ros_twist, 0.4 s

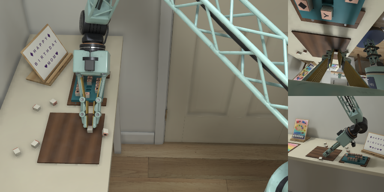R 597 -469 36, 1 71 -70, -100 1 0, 17. Base. Camera 406 424 1035, 1 -71 -70, -100 -2 1

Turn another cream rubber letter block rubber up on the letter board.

twist: {linear: {x: 0.004, y: -0.004, z: 0.072}, angular: {x: -0.17, y: 0.01, z: -0.26}}
gripper: {position: 0.010}
cmd_vel: {linear: {x: 0.000, y: 0.000}, angular: {z: 0.000}}
